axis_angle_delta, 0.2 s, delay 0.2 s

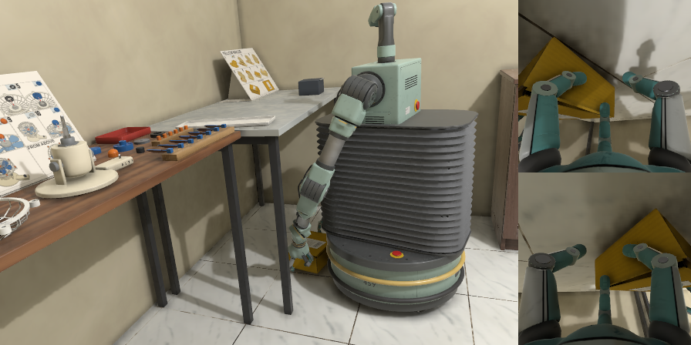R 385 -152 75, 31 32 -89, -13 95 30, 61, tips 0 -39 146, 33 19 147, -33 20 146. L 382 154 74, 31 -32 -89, 12 95 -30, 61, tips 0 38 147, 33 -19 147, -34 -19 147. Base. Camera -507 1522 1029, 58 -76 -30, -81 -58 -10

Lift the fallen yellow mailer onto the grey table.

right position: 0.2 1.0 -0.4; rotation: 0.44 -0.22 -0.87 1.2; gripper: 7.0; thumb: 0.0 0.0 0.0; index: -0.1 1.5 -0.1; middle: -0.1 0.6 0.1
left position: 0.5 -1.1 -0.4; rotation: -0.73 -0.34 0.59 1.0; gripper: 7.0; thumb: 0.0 0.0 0.0; index: 0.0 -1.4 -0.1; middle: -0.1 -0.9 0.1
